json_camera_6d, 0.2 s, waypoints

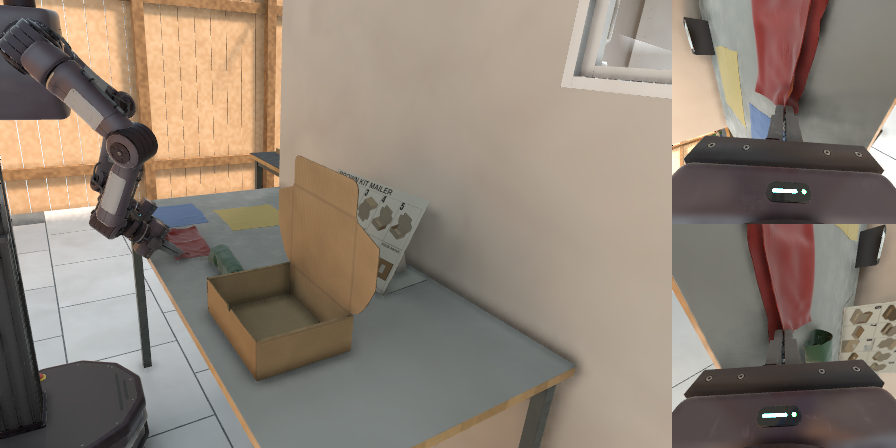R -505 91 1520, 62 48 62, 59 -80 2, 2. L -613 13 1709, 62 48 62, -59 81 -2, 2. Base. Camera 1461, 6 -94 -34
{"right": {"position": [-0.505, 0.091, 1.520], "rotation": [-0.508, -0.356, 0.785, 0.594, -0.804, 0.020], "gripper": 0.002}, "left": {"position": [-0.613, 0.013, 1.709], "rotation": [0.509, 0.353, -0.785, -0.592, 0.805, -0.022], "gripper": 0.002}, "base": [0.000, 0.000, 0.000]}

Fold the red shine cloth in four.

{"right": {"position": [-0.506, 0.090, 1.520], "rotation": [-0.509, -0.355, 0.784, 0.595, -0.804, 0.022], "gripper": 0.000}, "left": {"position": [-0.614, 0.014, 1.709], "rotation": [0.509, 0.352, -0.785, -0.592, 0.806, -0.022], "gripper": 0.000}, "base": [0.000, 0.000, 0.000]}
